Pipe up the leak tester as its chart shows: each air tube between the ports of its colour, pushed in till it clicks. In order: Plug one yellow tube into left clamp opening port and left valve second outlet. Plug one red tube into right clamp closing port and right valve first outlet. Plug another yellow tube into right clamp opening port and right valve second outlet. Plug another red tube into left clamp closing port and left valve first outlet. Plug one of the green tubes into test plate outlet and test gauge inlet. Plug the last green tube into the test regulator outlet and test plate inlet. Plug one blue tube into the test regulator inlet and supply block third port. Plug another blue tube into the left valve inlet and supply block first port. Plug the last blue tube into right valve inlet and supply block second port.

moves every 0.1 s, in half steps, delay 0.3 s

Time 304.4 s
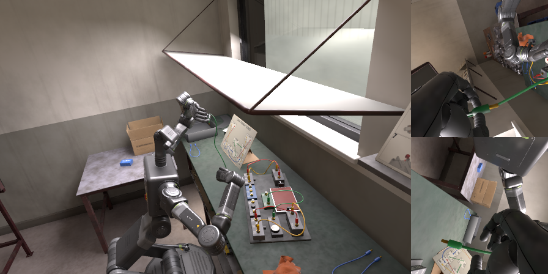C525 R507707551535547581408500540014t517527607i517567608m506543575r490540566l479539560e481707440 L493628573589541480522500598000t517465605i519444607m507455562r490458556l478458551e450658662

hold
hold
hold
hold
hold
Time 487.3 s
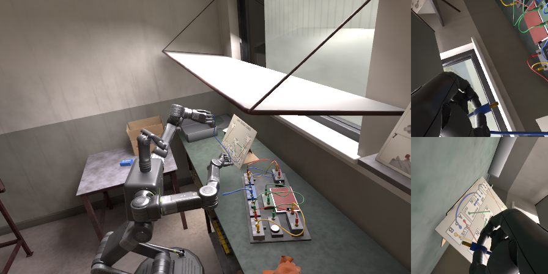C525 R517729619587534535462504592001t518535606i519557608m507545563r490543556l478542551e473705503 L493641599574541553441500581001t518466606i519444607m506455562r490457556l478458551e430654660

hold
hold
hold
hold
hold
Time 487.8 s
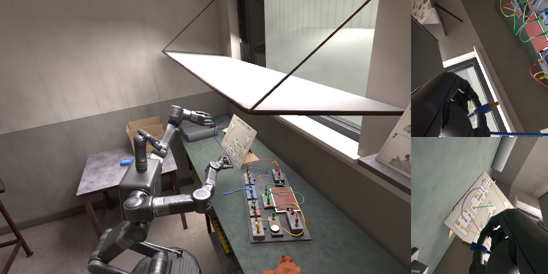C525 R518729615588535532464504593001t518535606i519557608m507545563r490543556l478542551e470706501 L494642596575541551444500583001t518466606i519444607m506455562r490457556l478458551e431654659

hold
hold
L497496498 E486500
E458500
E423500
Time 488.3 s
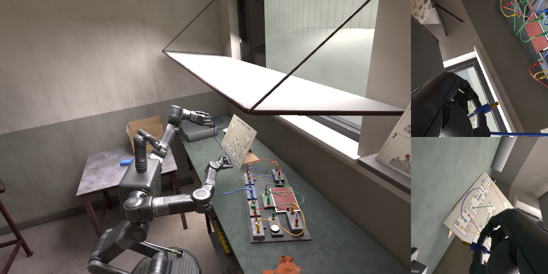C525 R517729615588534532464504593001t518535606i519557608m507545563r490543556l478542551e470705501 L493642596575541551444500583001t518466606i519444607m506455562r490457556l478458551e430654659

E392500
E371500
E365500
E374500
E399500
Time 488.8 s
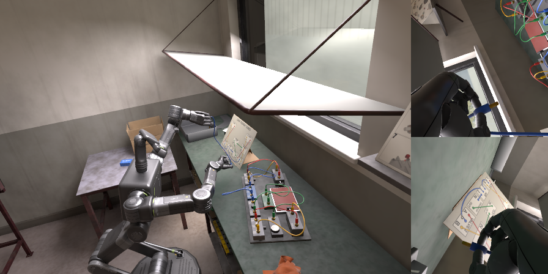C525 R517729616588534532464504593001t518535606i519557608m507545563r490543556l478542551e470705501 L492642596575541551444500583001t518466606i519444607m506455562r490457556l478458551e430654659

E434500
hold
R498496498
hold
hold
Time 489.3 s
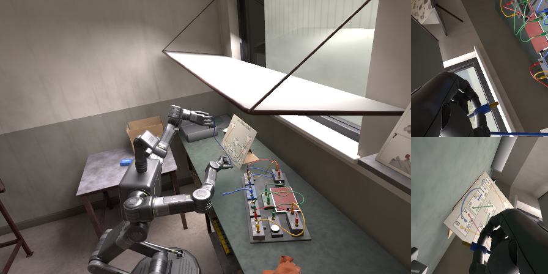C525 R517729615588534532464504593001t518535606i519557608m507545563r490543556l478542551e470705501 L493642596575541551444500583001t518466606i519444607m506455562r490457556l478458551e430654659

hold
L497498497
hold
R499494486
R499488471
R502482448
R503476434
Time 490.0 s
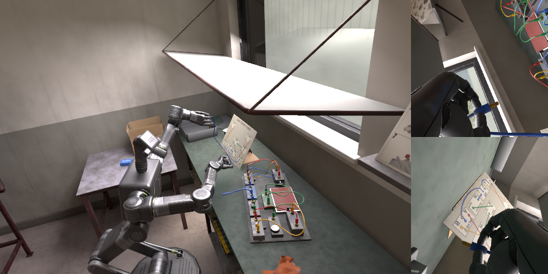C525 R517729615588534532464504593001t518535606i519557608m507545563r490543556l478542551e471705501 L493642596575541551444500583001t518466606i519444607m506455562r490457556l478458551e430654659

R508470412500504502500 L506506492
R509466399499510506500t502512493i502488493 L517516486498500500500
R512462386498518511500t501511494i501489494 L532532478497500503500
R512460378499522513500t502513493i502487492 L544542471495500505500
R514458375499526513500t502515491i503485490 L559558463494498508500
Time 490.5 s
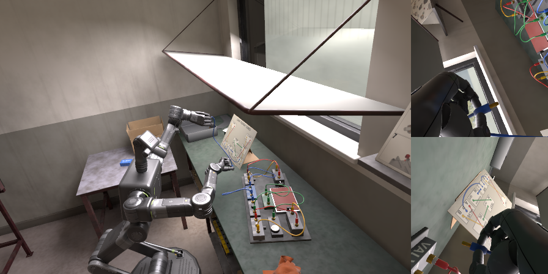C525 R519723597589535530467503594001t518535606i519557608m507545563r490543556l478542551e471701484 L494643595575542551444500583001t518466606i519444607m506455562r490457556l478458551e431654659

R513458374499530515500t502517490i504484489e474460416 L572568456492498508500
R516460377499532515500t502519488i503482487e470458425 L581576450490498509500
R518460377501534514500t503521486i504480485 L585580449488496511500t500490495
R518462378501538514500 L586582447487496513500t500488493i502512493
R520466378502540516500 L588584446489496513500t501486492i503514492e557524447
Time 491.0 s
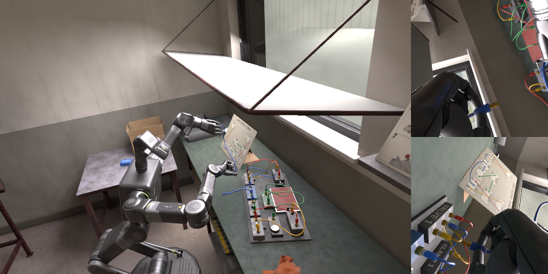C525 R522715569589544512486501599001t518535606i518557608m507545563r490543556l478542551e467694466 L508657587572548549443501582001t518466606i519444607m506455562r490457556l478458551e439657655

R524466377502544516500 L590584446491496513500t502484490i502515490
R529470378503544514500 L588582448491494513500t502482489i502517488
R531474378503548512500e473480465 L588584446493496512500t503480488i504519487
R535480379505548511500t502520487i504481486e474480469 L586584449495496512500
R537488378505550511500t502518489i504482488 L579582452496498509500
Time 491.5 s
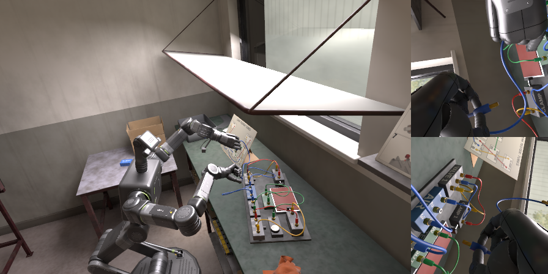C525 R528706534580557481523500597001t518535606i519557608m507545563r490543556l478542551e457686448 L532681573562562547439502579001t518465605i519444607m506455562r490457556l478458551e457664639

R537500378505550511500t502516490i504484489 L568576459497498505500
R532524383504550509500t501511493i502488492m500500499 L550568470
R526546391506548507500t501513492i503486491 L535560481
R518566411503542505500t502516491i502484489 L519548491t503481488i504518487e511520485
R513574435503536503500m500500501 L507534496t502485491i503514490r500500499l500500499e506514492
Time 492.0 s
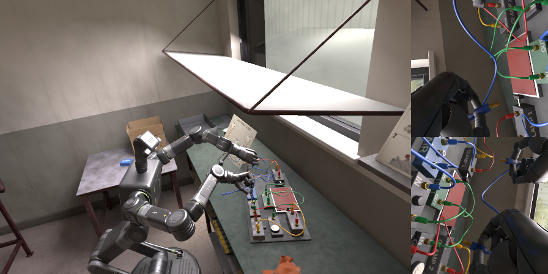C525 R537706503561565454561500579001t518535606i521557609m507545562r490543556l478542551e452685441 L551701561556568547436499577000t518465606i519444608m506455562r490457556l478458551e467674624

R508574463502524501500i502484489 L500516500t501490495i502510494m500499499r500499498
R502568481500514500500t502514493i503486492 Lt501492496i501509495r500499499
R500552492t501510495i502489494m500500499e501522498
R498536499e502512500 Li502509495m500501501
R498518500500500500500
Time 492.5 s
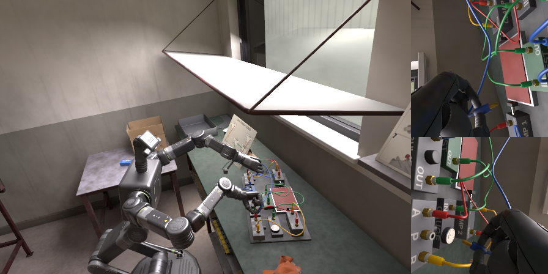C525 R540724487544568442580500561001t518535606i519557608m507545563r490543556l478542551e451693439 L553710560557568547437500577001t518465606i519444608m506454562r490456555l478458550e469678623

L498496500
R498498500
hold
hold
R499498502
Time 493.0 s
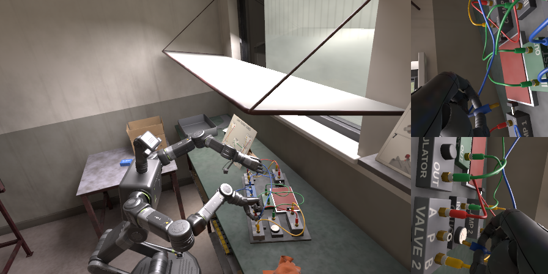C525 R540729487544568441580500560001t517535606i518557609m507545562r490543556l478542551e451694438 L553709560557568546437500578001t518466606i519444608m506455563r490456555l478458550e469678623

hold
R499498504 L497498505
R499496504
hold
L499498502
hold
L499498502
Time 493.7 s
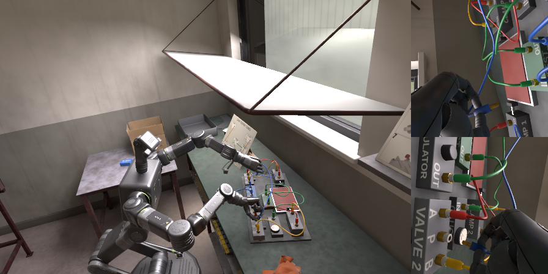C525 R540730487544568441580500560001t517535606i518557609m507545562r490543556l478542551e451695439 L553709560557568546437500578001t518466606i519444608m506455563r490456555l478458550e469678623

hold
hold
hold
hold
hold
hold
